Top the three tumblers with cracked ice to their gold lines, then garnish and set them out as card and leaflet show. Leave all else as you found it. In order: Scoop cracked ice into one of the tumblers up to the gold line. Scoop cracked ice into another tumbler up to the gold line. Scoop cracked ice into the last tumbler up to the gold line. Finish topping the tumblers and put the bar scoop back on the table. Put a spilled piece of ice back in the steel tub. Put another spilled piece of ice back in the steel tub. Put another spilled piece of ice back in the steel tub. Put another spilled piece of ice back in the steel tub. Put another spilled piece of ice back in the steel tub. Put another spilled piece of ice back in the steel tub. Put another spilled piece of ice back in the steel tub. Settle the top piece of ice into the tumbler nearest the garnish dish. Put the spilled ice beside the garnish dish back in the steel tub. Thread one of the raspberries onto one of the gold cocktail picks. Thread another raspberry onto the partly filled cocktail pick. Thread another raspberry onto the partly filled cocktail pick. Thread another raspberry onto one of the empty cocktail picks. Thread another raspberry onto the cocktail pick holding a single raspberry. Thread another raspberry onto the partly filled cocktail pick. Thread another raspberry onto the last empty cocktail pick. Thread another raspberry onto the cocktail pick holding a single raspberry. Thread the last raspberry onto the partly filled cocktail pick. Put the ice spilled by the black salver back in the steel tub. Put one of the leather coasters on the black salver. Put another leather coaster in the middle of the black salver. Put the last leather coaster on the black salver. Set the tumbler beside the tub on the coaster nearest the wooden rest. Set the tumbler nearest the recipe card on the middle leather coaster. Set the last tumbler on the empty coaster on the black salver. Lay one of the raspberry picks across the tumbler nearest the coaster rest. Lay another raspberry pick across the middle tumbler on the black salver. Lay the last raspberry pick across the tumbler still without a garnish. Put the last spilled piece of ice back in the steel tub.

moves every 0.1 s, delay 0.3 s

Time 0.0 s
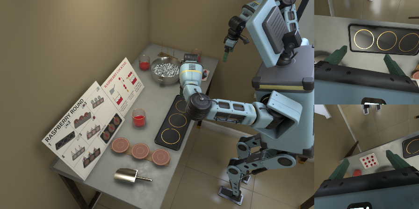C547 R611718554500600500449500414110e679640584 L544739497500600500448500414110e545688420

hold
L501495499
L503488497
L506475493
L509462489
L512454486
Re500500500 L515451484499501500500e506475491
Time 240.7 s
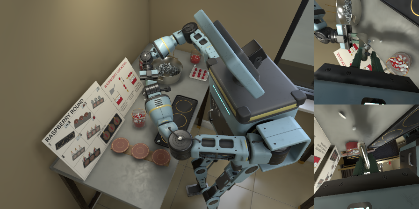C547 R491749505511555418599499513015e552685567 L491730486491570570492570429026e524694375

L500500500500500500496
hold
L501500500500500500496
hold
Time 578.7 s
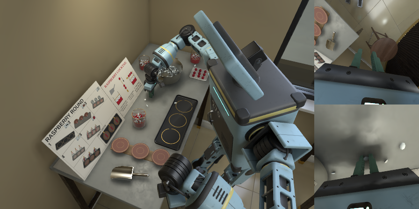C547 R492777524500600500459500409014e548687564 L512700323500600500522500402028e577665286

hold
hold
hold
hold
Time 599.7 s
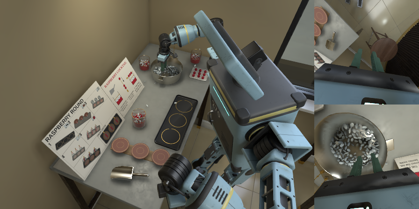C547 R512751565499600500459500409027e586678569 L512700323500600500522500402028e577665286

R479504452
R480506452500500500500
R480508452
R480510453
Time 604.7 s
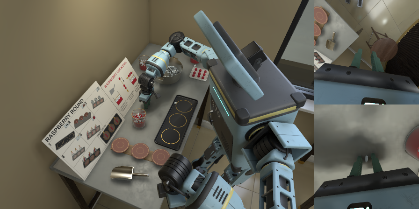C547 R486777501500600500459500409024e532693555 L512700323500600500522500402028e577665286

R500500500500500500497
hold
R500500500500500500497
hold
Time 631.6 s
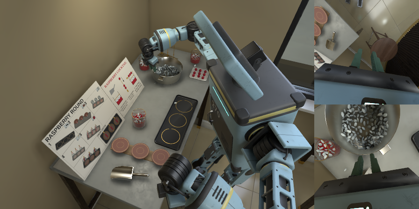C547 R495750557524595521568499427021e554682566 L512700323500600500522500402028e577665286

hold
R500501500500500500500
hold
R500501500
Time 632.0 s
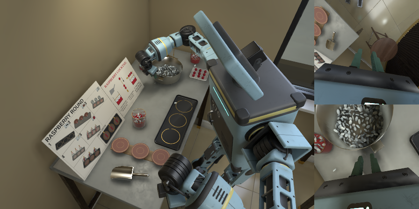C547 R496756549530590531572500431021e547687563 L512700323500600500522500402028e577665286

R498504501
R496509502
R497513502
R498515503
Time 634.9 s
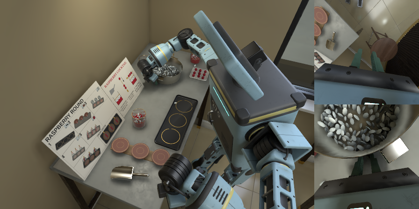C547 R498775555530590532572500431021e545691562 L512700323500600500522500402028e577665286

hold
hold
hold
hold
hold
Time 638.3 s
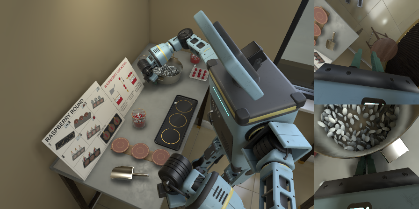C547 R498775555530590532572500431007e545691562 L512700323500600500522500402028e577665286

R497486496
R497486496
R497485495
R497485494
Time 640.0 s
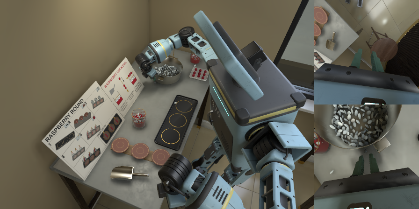C547 R495763551529591530572500430017e546689563 L512700323500600500522500402028e577665286

R501505503497501503500
R502509503498501502500
R503512504
R503513505
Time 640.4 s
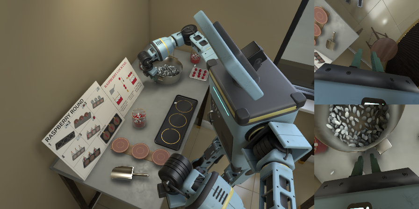C547 R496763552524594524571500430021e550686565 L512700323500600500522500402028e577665286

R503513505
R503512504
R502510503
R501508502
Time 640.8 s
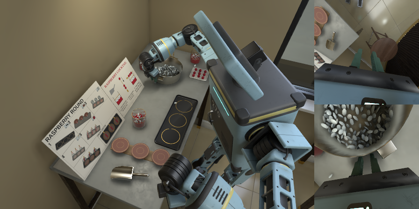C547 R497768554522595522570500429021e551686565 L512700323500600500522500402028e577665286

R501504502
hold
R500500500
hold
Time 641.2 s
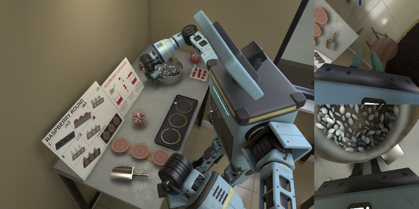C547 R498773555522595522570500429021e551687565 L512700323500600500522500402028e577665286

hold
R500501500
R500503501
R501504501
R501504501
R500503501
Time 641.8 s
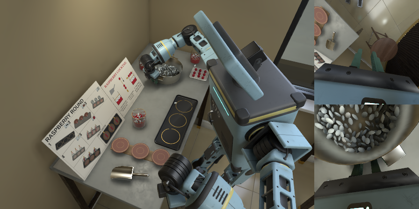C547 R498773556522595522570500429021e551687565 L512700323500600500522500402028e577665286

R500503501
R500503500
R500503500
R500503500
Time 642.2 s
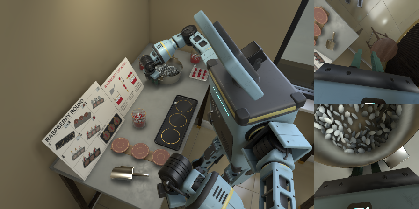C547 R498775556522595522570500429021e551687565 L512700323500600500522500402028e577665286

R500500500
hold
hold
hold
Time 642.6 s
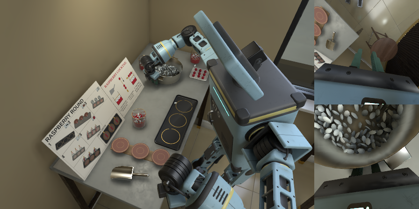C547 R498776556522595522570500429021e551688565 L512700323500600500522500402028e577665286

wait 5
R500501500500500500497
hold
hold
R501501500500500500497
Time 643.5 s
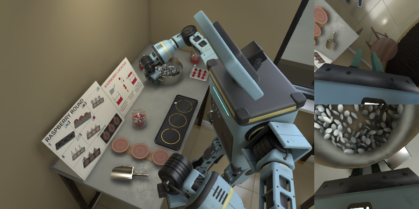C547 R498776556522595522570500429021e551688565 L512700323500600500522500402028e577665286

hold
R501501500500500500497
hold
R501500499500500500497
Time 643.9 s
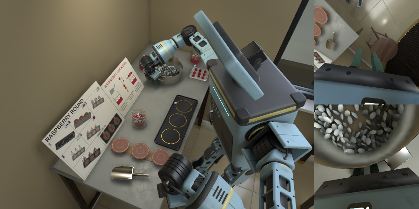C547 R498776556522595522570500429016e551688565 L512700323500600500522500402028e577665286

hold
R500500500500500500497
hold
hold
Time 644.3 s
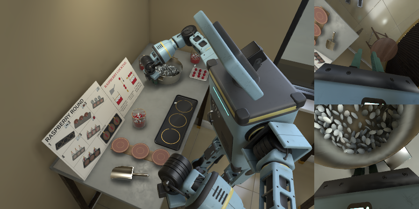C547 R498776556522595522570500429012e551688565 L512700323500600500522500402028e577665286

hold
hold
hold
hold
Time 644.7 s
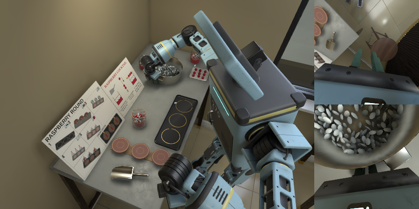C547 R498776556522595522570500429010e551688565 L512700323500600500522500402028e577665286

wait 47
R500498499
R499494498
R498487497
R497482495
R496478493
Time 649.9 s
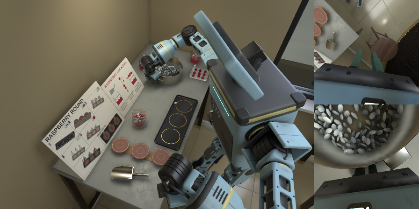C547 R498775556522595522570500429010e551688565 L512700323500600500522500402028e577665286

R495475492
R495472492499500499500
R496471493498500500500
R499471500496501502500
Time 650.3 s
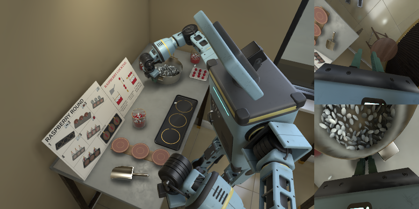C547 R497768554521595522570501429010e552686565 L512700323500600500522500402028e577665286

R504472508493503504500
R514479518491505506500
R522489526490506508500
R527500530491507510500
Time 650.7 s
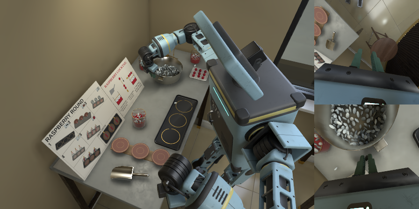C547 R495757551521596520570499429010e554683566 L512700323500600500522500402028e577665286

R528509529493507510500e546482502
R524514523496506509500e534490500
R516517516498504507500e521492499
R509522509e505497499
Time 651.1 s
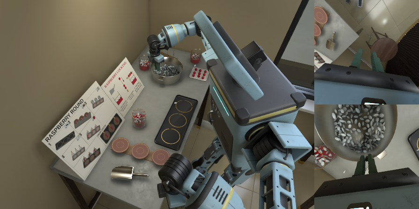C547 R504750562510599504564497423010e571673569 L512700323500600500522500402028e577665286

R503524503500501501500e495503500
R500520500
R500512500
R500507500
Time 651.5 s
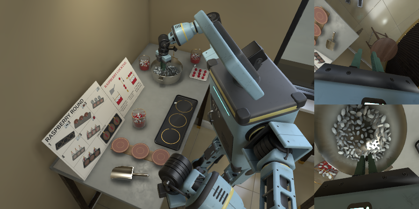C547 R511757570500600500559500420010e581669569 L512700323500600500522500402028e577665286

hold
hold
hold
hold
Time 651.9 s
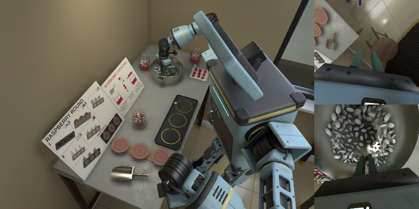C547 R512764570500600500559500419010e578671569 L512700323500600500522500402028e577665286

hold
R500500500500500500514
hold
hold
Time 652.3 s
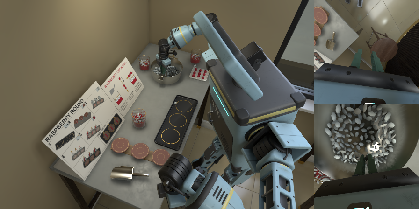C547 R511764570500600500559500419010e578671569 L512700323500600500522500402028e577665286

hold
hold
hold
hold
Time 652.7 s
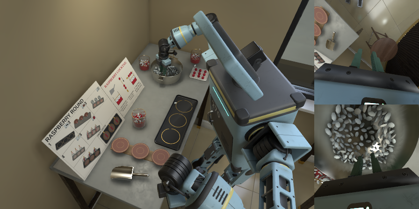C547 R511764570500600500559500419024e578671569 L512700323500600500522500402028e577665286

hold
R500491500
R500482500
R502474501501498500500
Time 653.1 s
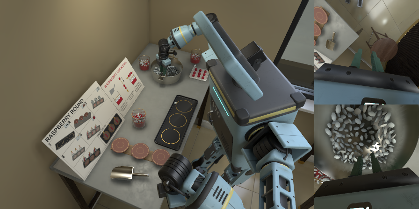C547 R511764570500600500559500419024e578671569 L512700323500600500522500402028e577665286

R504469501501495499497
R507475503502491498500
R509485506504487497500e509497499
R511493508504483497500
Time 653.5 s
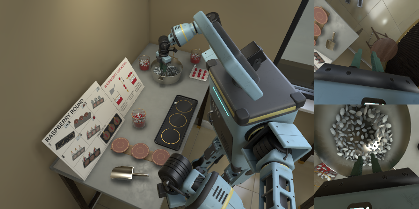C547 R512757570500600501560501420024e581669569 L512700323500600500522500402028e577665286

R512496508504482496500
R513498508504482496500
R512498509504482496497
R512498511503482496500
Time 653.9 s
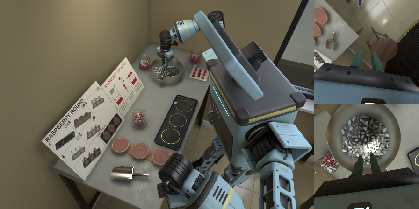C547 R515749572502600505572502430021e586666568 L512700323500600500522500402028e577665286

R511499511503482495500
R511500511502482495500
R511499511502482495497e506498499
R511499512502482496500
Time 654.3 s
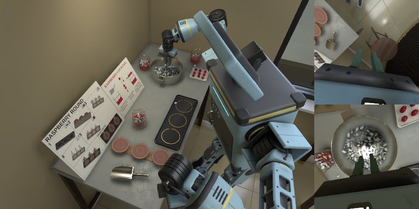C547 R521747576507599513590500456018e588664567 L512700323500600500522500402028e577665286

R511500512501482496500
R511500512500482495500
R510500512500482495497
R510501512500482495500
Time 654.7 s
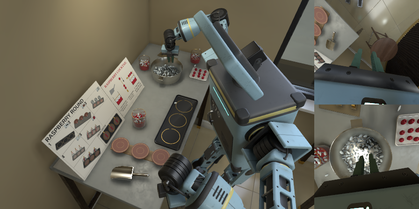C547 R526747581510598519598494483015e590662567 L512700323500600500522500402028e577665286

R511501513500482495500
R511501513500483495500
R511501513499483495500e506499499
R510501512499482495500e507500499
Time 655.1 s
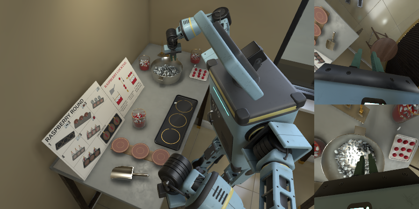C547 R530747587512597522598485511012e592660566 L512700323500600500522500402028e577665286

R510501513498482496497
R511501513498482496500
R512501513498482495500
R512501512498482495500
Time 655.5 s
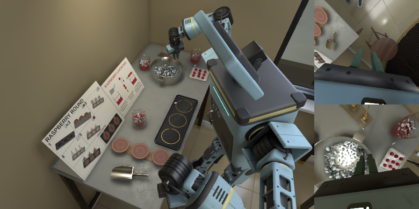C547 R535748592514596524590478537012e594659565 L512700323500600500522500402028e577665286

R512501512497482496500
R512501512497482496500
R512501513497482496497
R513501512497482496500e508501498
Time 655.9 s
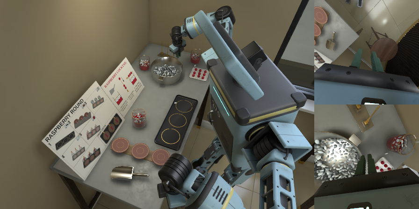C547 R540748598514596525575473561008e596658564 L512700323500600500522500402028e577665286

R513501512497482497504e509502498
R513501512497481497500e508501498
R514500511496481496497
R514500511496482497500
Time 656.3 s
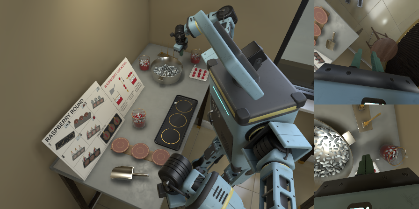C547 R546748604514596524553472580000e599657563 L512700323500600500522500402028e577665286

R515501511496482497500
R516500511496482497500
R516500510496482498500
R516500509495482499500
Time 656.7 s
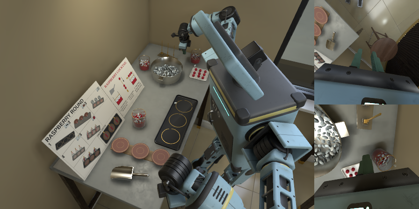C547 R552749609513597523527475593000e602658563 L512700323500600500522500402028e577665286

R516500509495482498500e511506497
R517499509496482498500e512507497
R517499508496481499500
R518498507495481499500
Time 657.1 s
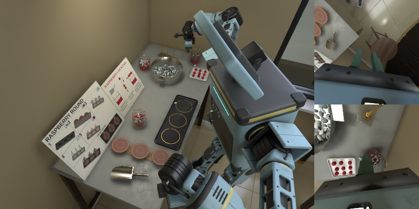C547 R559749613511598519499481598000e606658561 L512700323500600500522500402028e577665286

R519498507495482499500
R519498507495482500500
R519498506495481501500
R520498505495481501500
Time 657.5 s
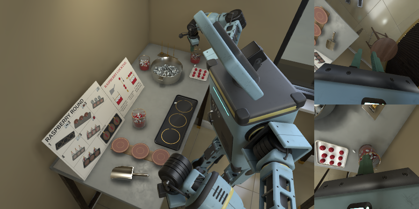C547 R567748617509598515471488595000e611661560 L512700323500600500522500402028e577665286

R521497505496482501500
R521496505496482501500
R521496504495482501500
R521497503495482502500
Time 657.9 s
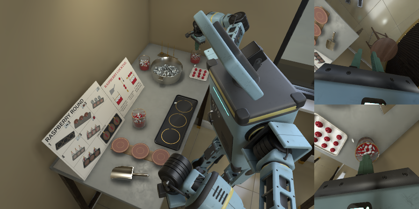C547 R576747620505599509446495584000e616664558 L512700323500600500522500402028e577665286

R520497502496484502500
R515497501497488502500
R509498501498492501500
R504499501
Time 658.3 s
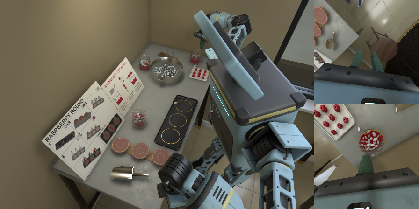C547 R585745622502600503425499566000e620667557 L512700323500600500522500402028e577665286

R501500500500499500500
hold
hold
R499500503503502498500e499500501
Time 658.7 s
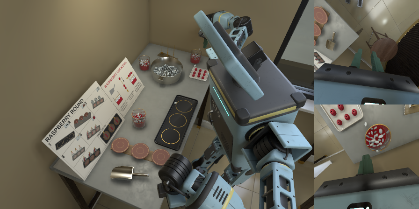C547 R590745622500600500417500556000e622668556 L512700323500600500522500402028e577665286

R497501507506503495500
R495502510508505493500
R495503513510507491500
R495503514512508490500
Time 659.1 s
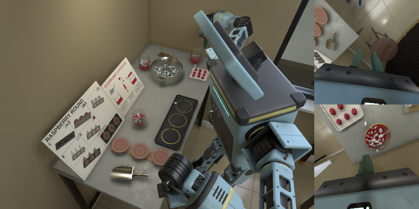C547 R590745623501600502418500557000e622668556 L512700323500600500522500402028e577665286

R496503514512508490500
R497504511509506492500
R497506507507504495500
R499509504504502497500
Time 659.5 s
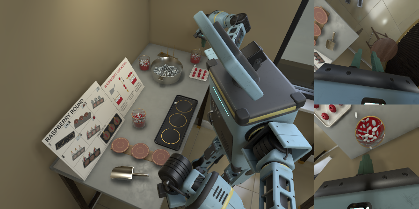C547 R588746628514598516423501564000e617664558 L512700323500600500522500402028e577665286

R500511501e498507503
R500509500
R500506500
R500504500
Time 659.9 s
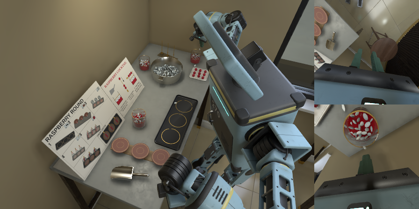C547 R586748631524594525428500569000e611663561 L512700323500600500522500402028e577665286

hold
hold
hold
R499499499
